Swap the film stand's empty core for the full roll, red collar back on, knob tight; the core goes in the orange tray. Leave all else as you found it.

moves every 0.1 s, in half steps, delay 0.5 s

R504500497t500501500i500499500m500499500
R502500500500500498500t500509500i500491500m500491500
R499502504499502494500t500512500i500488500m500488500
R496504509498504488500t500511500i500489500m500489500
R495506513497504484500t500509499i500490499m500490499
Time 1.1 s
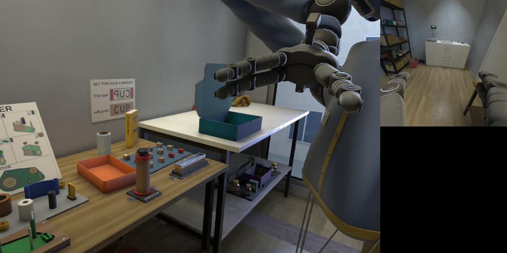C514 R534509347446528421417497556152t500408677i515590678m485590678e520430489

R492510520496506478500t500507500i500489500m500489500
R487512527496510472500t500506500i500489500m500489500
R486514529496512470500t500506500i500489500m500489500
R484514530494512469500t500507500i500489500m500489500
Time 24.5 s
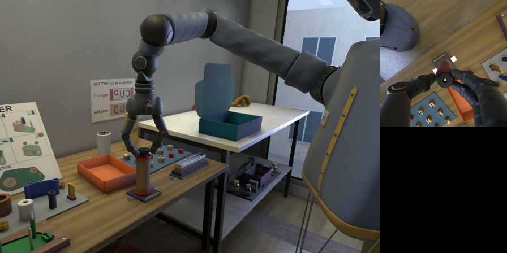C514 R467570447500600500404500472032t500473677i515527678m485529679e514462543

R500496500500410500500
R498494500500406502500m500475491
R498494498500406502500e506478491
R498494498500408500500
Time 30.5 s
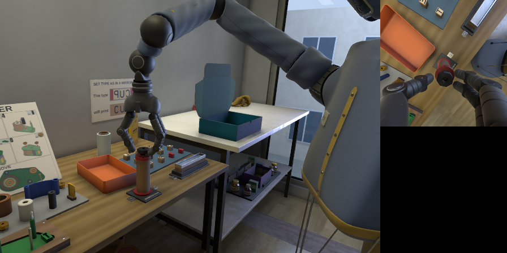C514 R465569447500600500598500481045t500466676i515533678m485533678e520444535

R504498499500594500500
R505498497502594500500
R505498497502594500500e491524508
R504498497500594500500
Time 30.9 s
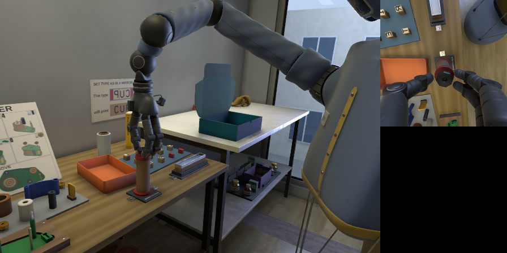C514 R465569448500600500560500420045t500466676i515533678m485533678e518450538

R504498497500594500500i500499500m500499500e492524510
R504498497500586500500t500504500i500495500m500495500e498504500
R504498497500572500500
R504496497500546500500t500504500i500495500m500495500
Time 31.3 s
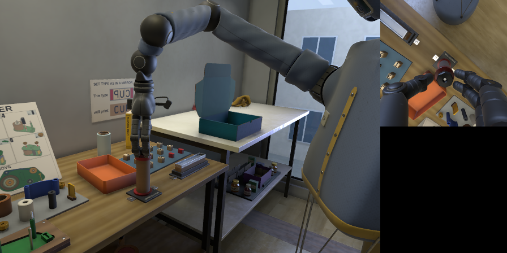C514 R466569448500600500492500400045t500466676i515533678m485533678e516455541

R502498498500518500500t500504500i500495500m500495500e498502498
Rt500504500i500495500m500499500
R504498497502498500500t500504501i500495500
R504498499500482500500t500504501i500495500
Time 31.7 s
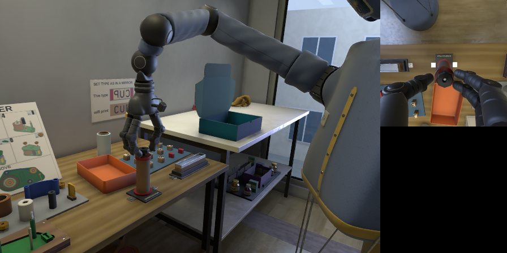C514 R466569448500600500430500429043t500466676i515532678m485532678e515458542

R502498500500456500500t500504501i500499500
R500498500500434500500t500501500i500499500m500498500
R500498500500416500500t500513495i500489496m500488497e507482493
R498498500500408500500t500524489i500479492m500479493
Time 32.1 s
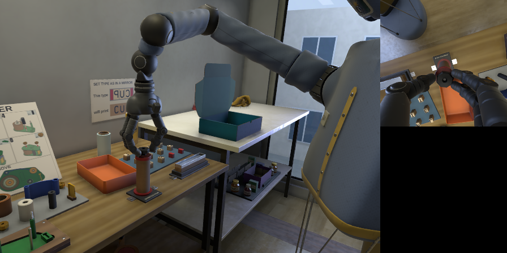C514 R466569447500600500416500445033t500472676i515526678m485528679e515458542

R498498498500406500500t500532484i500473489m500474490
R498496498500404500500e508478490
R498496498500406502500t500531485m500475491
R497496496500406502500e508476488
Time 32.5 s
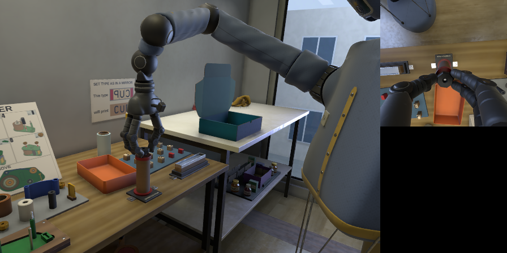C514 R466569448500600500437500423030t500475677i515525679m485529679e515457541

R497494496500406500500
R499494494500406500500e507478484
R499494494500406500500
R499494494500406502500e509476484
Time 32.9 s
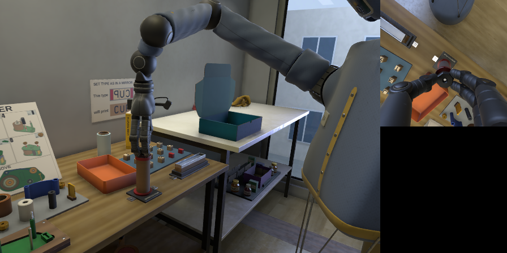C514 R466569448501600500503500400025t500477676i515523678m485526678e517452539

R499494494498404502500
R501494494500402500500e509474482
R500494492500402500500
R502494491500402500500e512472479
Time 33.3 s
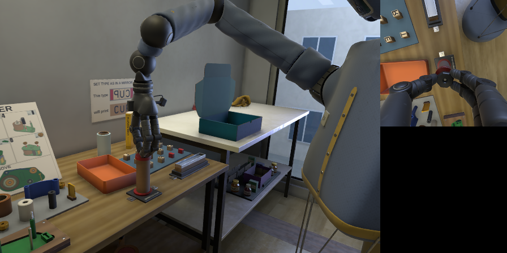C514 R465569448500600500569500427025t500477676i515523678m485526678e519446536

R503494493498400500500e514472479
R505494493498400500500
R505494493498402500500
R505494493500402502500e513472475
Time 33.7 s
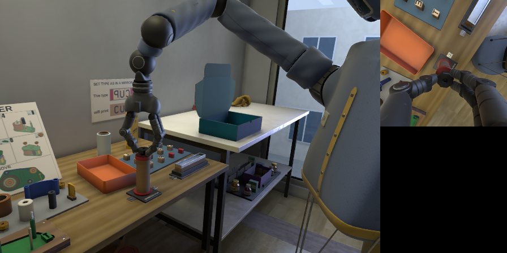C514 R465569448500600500600500493025t500477676i515523678m485526678e521440532

R507494494500400502500
R507494494500402500500e514474477
R505494497498402498500e514474477
R508494498498400500500
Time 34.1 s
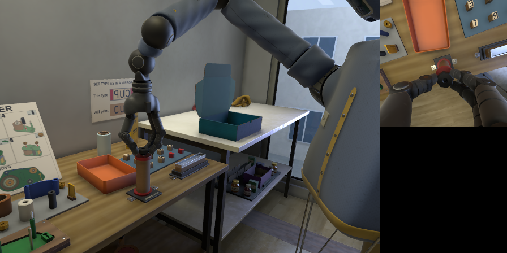C514 R465569447500600500577500564025t500477676i515523678m485526678e524434527

R508492498500400500500
R506492499500402500500
R506490501500402500500e517474472
R506490501500402500500e518472470
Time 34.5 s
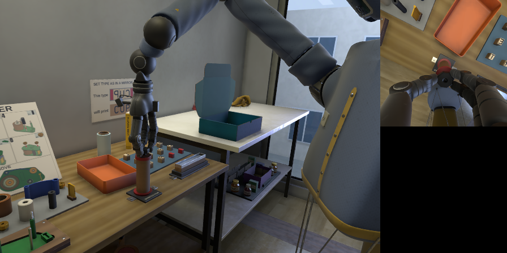C514 R465569446500600501512499599025t500477676i515523678m485526678e528427521

R504490501500412498500e509488486
R504488501500428498500e505494495
R504488501500456500500e505494497
R502488502500484500500e502496498
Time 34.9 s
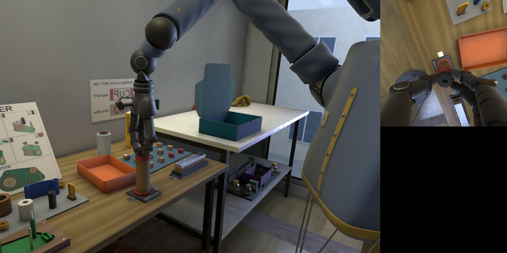C514 R466569446500600500440500580025t500477676i515523678m485526678e531421515

hold
hold
R502490500t500527487i500476491m500477491
Rt500513496i500489497m500489497
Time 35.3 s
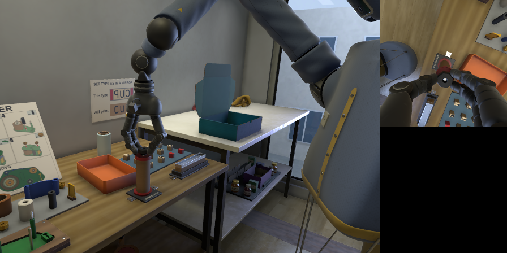C514 R466569447500600500403500526025t500477676i515523678m485526678e534417511

R502492500500504500500t500499500i500501500m500501500
R502492500500508500500t500498500i500502500m500502500
R502494500500528500500t500497500i500503500m500503500
R502498498500554500500t500497499i500503499m500503499
R500500498500576500500t500492500i500507499m500506499e475538538
R499498496502592500500i500508499
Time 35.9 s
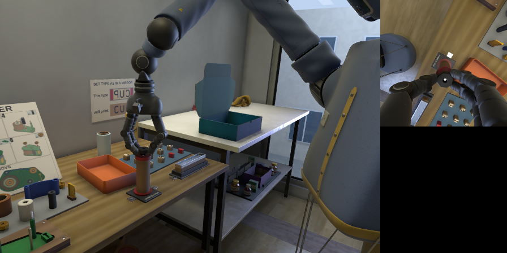C514 R467569447500600500402500519026t500477676i515523678m485526678e534417510

R501498496502598500500i500508500m500502500
R501498494500598500500i500503500
R499500496500598500500i500499500
R498498498500600500500t500499500e480532522
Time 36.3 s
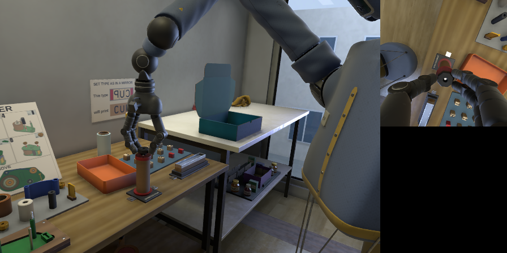C514 R467569446500600500408500539033t500473676i515527678m485530678e533418513

R500498498502600500500m500499500
R499496496502598500500
R498498498500598500500e482532522
R498498500500598502500
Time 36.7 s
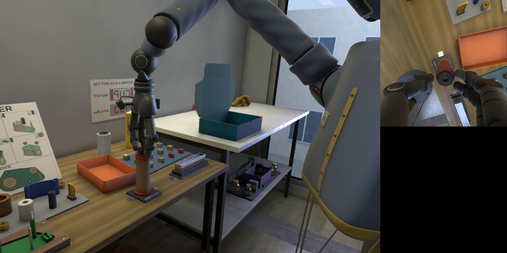C514 R466569446500600500458500591045t500467676i515535678m485534678e529426521

R500498500502598500500
R500498500502598500500e485532517
R500500500500598500500
R502498500500596500500e487530519
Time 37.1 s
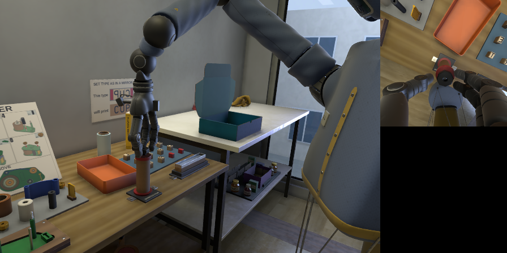C514 R466569446500600500532500595045t500466676i515533678m485533678e525433526

R502498502502596500500
R502496500502594500500
R502498500500594500500e489528515
R502500502500594500500
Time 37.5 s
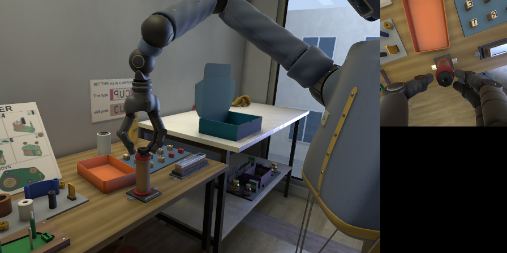C514 R465569447500600500589500546045t500466676i515533678m485533678e522439531

R504498499502594500500
R504498499502594500500e490524510
R504496499500594500500
R506496499500594500500
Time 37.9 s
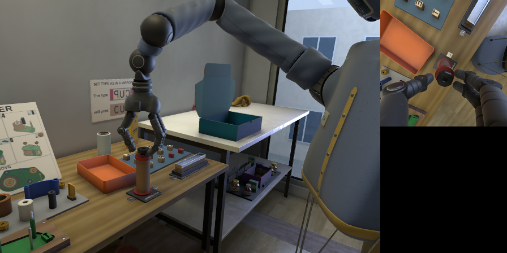C514 R465569447500600500597500475045t500466676i515533678m485533678e519445535

R504500497500594500500e490526510
R504500497502594500500
R505498497502594500500
R505498497500594500500e492524510
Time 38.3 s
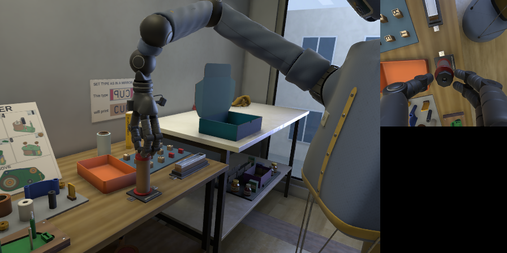C514 R465569448500600500555500417045t500466676i515533678m485533678e518450538

R504496497500592500500t500504500i500497500m500496500e497512507
R504498497500580500500i500496500e500502500
R504498497500562500500t500504500m500496500
R504496497500534500500t500504500i500496500m500496500
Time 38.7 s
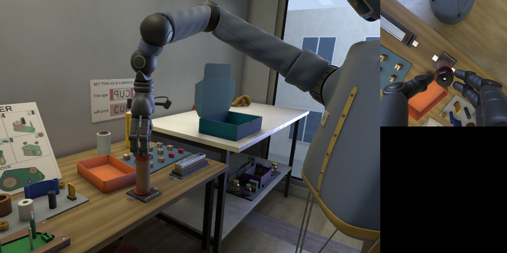C514 R466569448500600500486500401045t500466676i515533678m485533678e516456541

Rt500504500i500496500m500496500
R502498498t500504500m500496500
R502498498500494500500t500504500i500496500m500501500
R502498498500466500500t500499500i500496500
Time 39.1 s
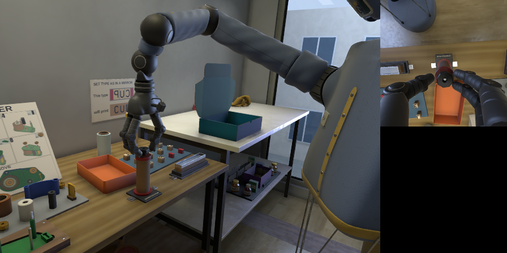C514 R466569448500600500427500432040t500468676i515531678m485530678e515458542

R500498500500436500500t500499500i500500501e505486493
R500498500500418500500t500511497i500493498m500490498
R498496500500408500500t500524491i500484494m500481494
R498496500500406500500t500533485i500475490m500474491e506478491
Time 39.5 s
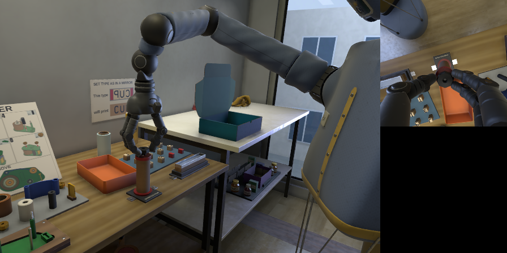C514 R466569448500600500417500444032t500473676i515527678m485528678e515459542

R498496498500406502500m500477491
R497496496500406502500i500475490m500476491
R497496496500406500500e507478486
R497496496500406500500
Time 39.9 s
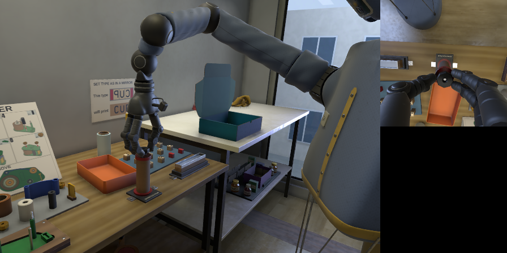C514 R466569448500600500448500415032t500473676i515526678m485528678e516456541

R499494494500406502500i500475491e507476486
R499494494500406500500
R499492494500406500500e509474484
R499492494498406500500e513472483
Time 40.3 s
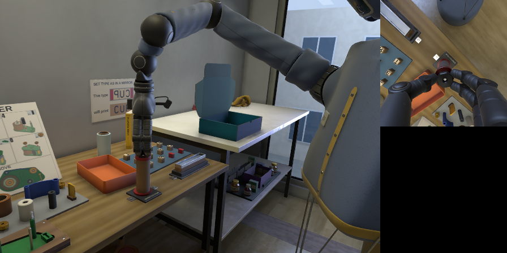C514 R466569448500600500517500402027t500475676i515525677m485525677e517451539

R501490494498408502500
R501490494500416502500
R501490494500440500500
R501490494500474500500
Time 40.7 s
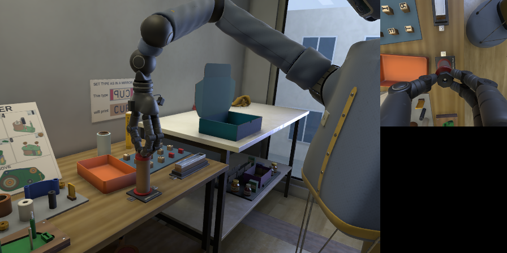C514 R465569448500600500578500438027t500475676i515525677m485525677e519446536

hold
hold
R503492495500468502500e505490493
R503492493498436500500e507480486
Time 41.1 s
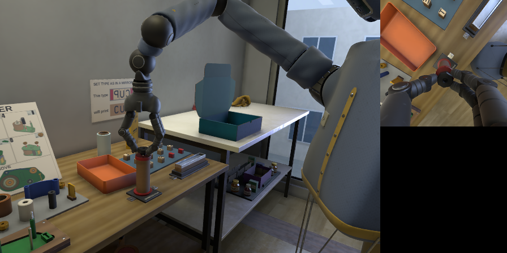C514 R465569447500600500600500502027t500476676i515525678m485525677e522440532

R503494493500418500500e509478482
R505494493500406500500
R505494493498400500500e512474479
R505494495498400500500
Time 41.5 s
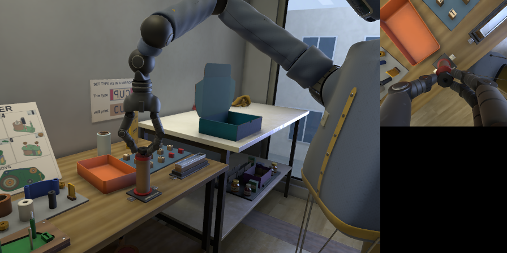C514 R465569447500600500599500514027t500476676i515525678m485525677e522439531

R505494495500402500500
R505494497500402500500e514476477
R507494496498400500500
R508492498498402500500e518474476
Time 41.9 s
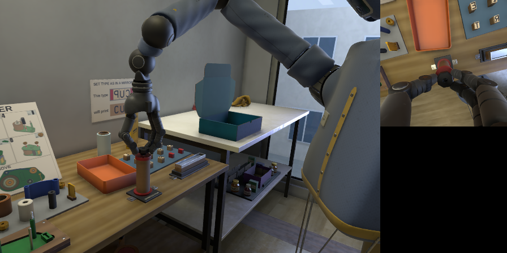C514 R465569447500600501574499567027t500476676i515525678m485525677e524434527

R506492499500402500500e517472472
R506492499500400500500e517474472
R506490501498402500500e513480481
R504490501498412498500e501500506
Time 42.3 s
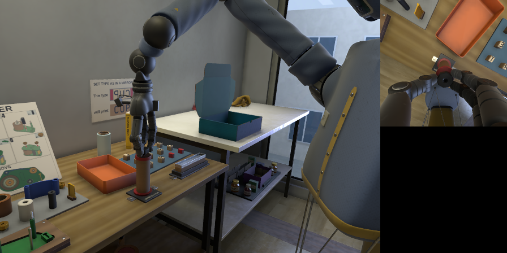C514 R465569446500600501507499600027t500476676i515525678m485525677e527427521

R504490501500428498500e497504507
R502490502500458500500
R502496498500486500500
hold
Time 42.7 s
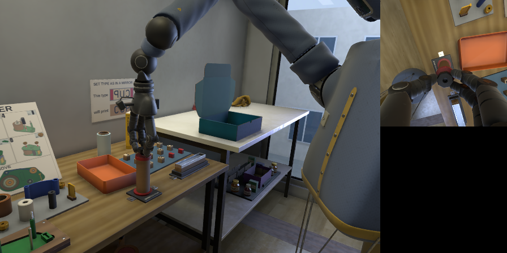C514 R466569446500600501436499577027t500476676i515525678m485525677e532421515

Rt500528488i500476491m500477492
R502498500t500523491i500481493m500482494
R502494500t500521492i500482494m500483495
R502488498
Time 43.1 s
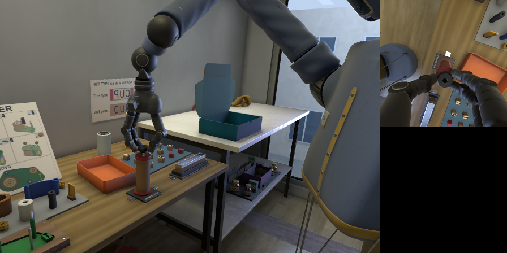C514 R467568447500600500406500534027t500476676i515525678m485525677e533419515

R502476498t500524490i500479493m500480493
R501466496i500480493m500481493
R499470484500504500500t500521492i500482494m500483494
R494482469502510500500
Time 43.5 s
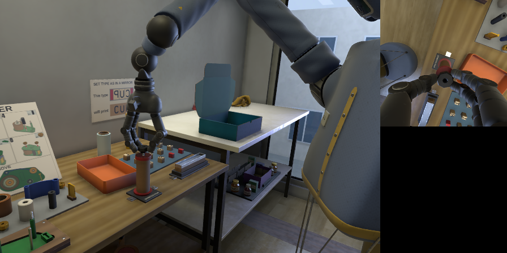C514 R467568447500600500406500533027t500476676i515525678m485525677e533419515

R483506448502516500500
R476528431500522500500
R474544422500526500500
R475552417500526502500t500524490i500480493m500481493
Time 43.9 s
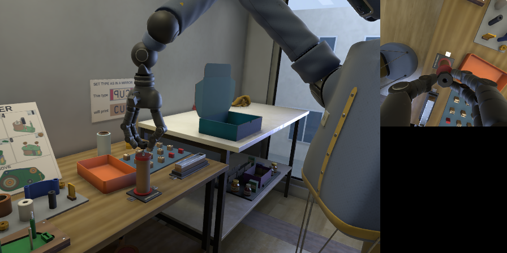C514 R466564446500600500406500533026t500476676i515525678m485525677e535417515

R479566425500524502500t500527488i500477491m500479492
R482580440500520502500t500530486i500475490m500476491
R488588462498512502500e450564465
R496588480498506502500
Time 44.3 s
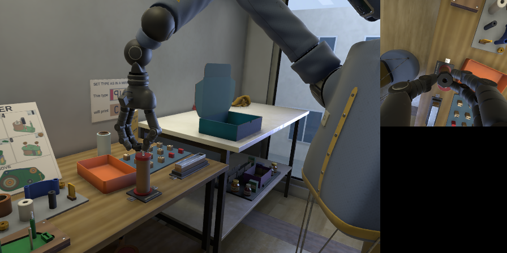C514 R463565436501600500410500544027t500476676i515525678m485525677e530421508

R501574494
R502554500
R502530500
R502512498500500500500t500527488i500477491m500478491
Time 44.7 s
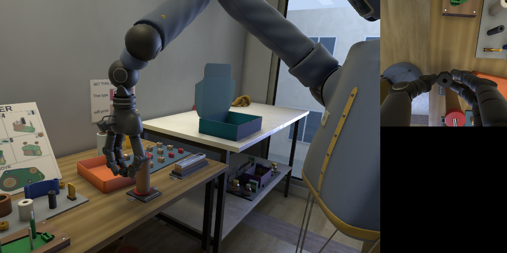C514 R457580420501600501420500560026t500476676i515525678m485524677e517434495

R502502498t500522492i500481494m500482494
Rt500520492i500483494m500483494
hold
Rt500521492
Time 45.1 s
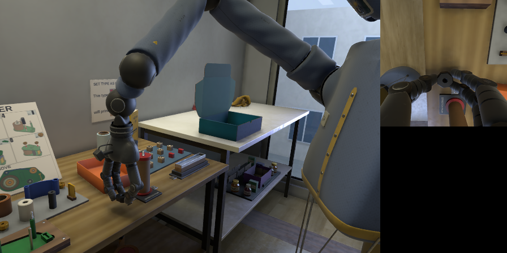C514 R457597418500600500422500562026t500476675i515525678m485524677e510444492

R502498500
R502500500
R502504498
R502512498
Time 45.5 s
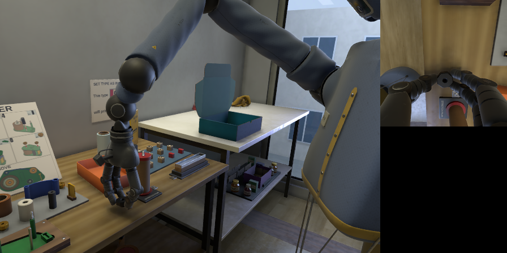C514 R457599418500600500422500562026t500476676i515525678m485524677e509445491

R500518500
R500518500
R502516498e484528511
R504510497e483532518
R502504500e487526517
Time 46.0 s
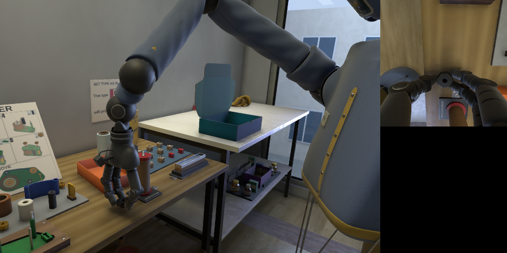C514 R457600418500600500422500562026t500476676i515525678m485524677e509446492

hold
Rt500523491i500482494m500482494
R502500498t500526489i500479492m500480492
Rt500522491i500482494m500482494
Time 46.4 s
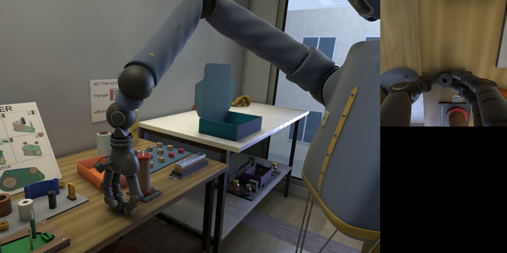C514 R457604418500600500422500562026t500476676i515525678m485524677e506450492

Rt500518493i500485495m500486495
R502498498t500506498i500495499m500495499
R502496498t500499500i500501500m500501500
Rt500498500i500502500m500502500
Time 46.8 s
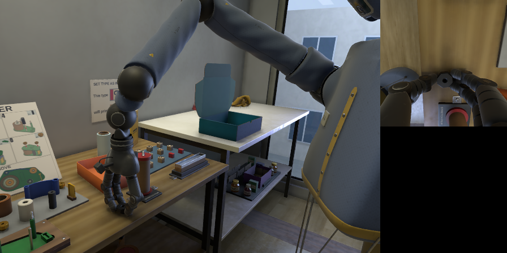C514 R457604418500600500422500562026t500476676i515525678m485524677e505452495

Rt500497500i500503500m500503500
Rt500496500i500504500m500504500
R502496500t500489500i500511500m500511500
R502490500t500491500i500509500
R502482498t500496500i500503500m500504500
R502462498t500492500i500507500m500508500
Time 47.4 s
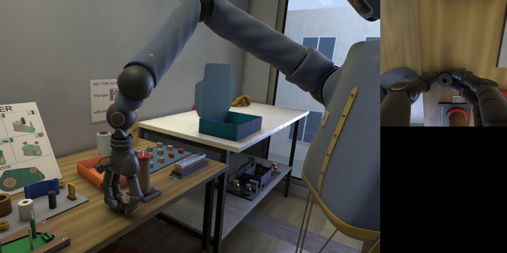C514 R457604418500600500422500562031t500473676i515527678m485526678e505452494

R502440500t500492500i500507500m500507500
R506416507500502500500
R508402519500504500500
R513402536500508500500
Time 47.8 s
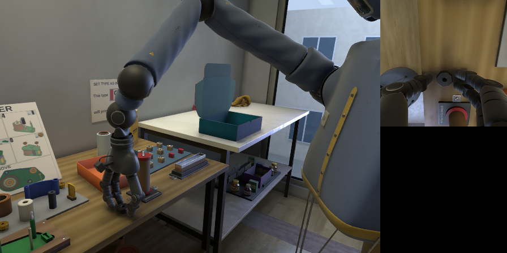C514 R457603418500600500422500562049t500464676i515536678m485536678e505452495

R519410553500512500500
R524422567502514498500
R525430574502514498500
R524438571500514498500e547464562
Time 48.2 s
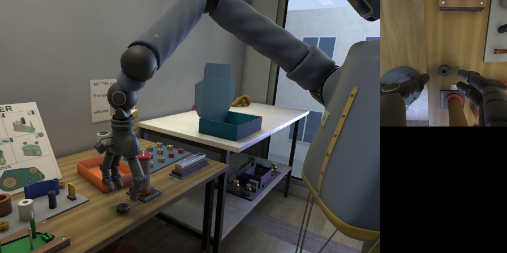C514 R457588420500600500422500563063t500456676i515542678m485542678e510444497

R523448563500514500500e543470552
R518470547502510500500
R512490530502506498500
R505504513502504498500
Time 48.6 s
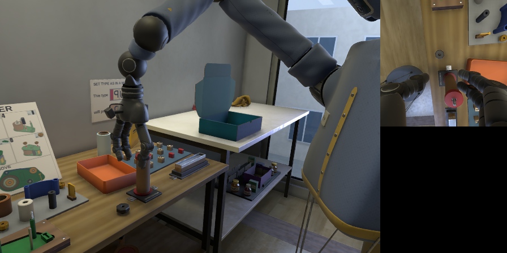C514 R462569433499600500428500570064t500456676i515542678m485543678e520432510

R501506504
R502504500
hold
hold
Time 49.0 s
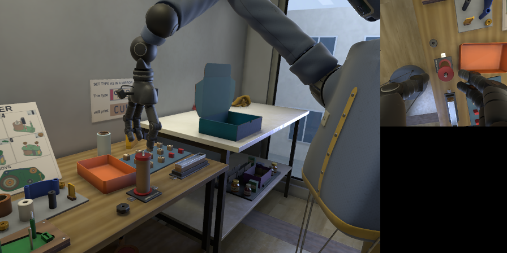C514 R466561445499600499435500576064t500456676i515542678m485543678e530425523

hold
R502502498
R502510498
R502524498
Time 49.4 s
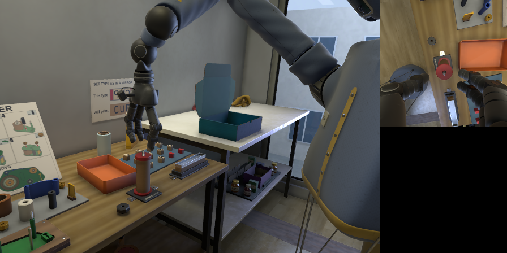C514 R466562447500600500436500577064t500456676i515542678m485543678e530426525

R502540500
R502546500
R502542498t500504500i500496500m500496500
R504528497i500495500
R504514499t500505500m500495500
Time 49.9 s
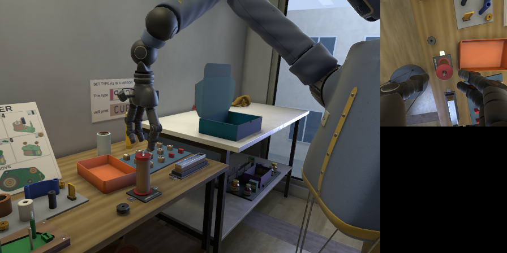C514 R466563447500600500436500577064t500456676i515542678m485543678e530426524

Rt500504500i500495500m500496500
R502498498t500504500i500495500m500496500
Rt500504500i500495500m500496500
Rt500504500i500495500m500496500
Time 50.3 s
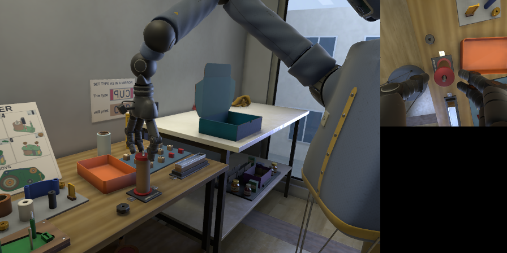C514 R466573447500600500436500577063t500456676i515542678m485542678e525432524

Rt500504500i500495500m500496500
Rt500504500i500495500m500496500
Rt500499500i500501500m500496500
Rt500499500i500501500m500496500
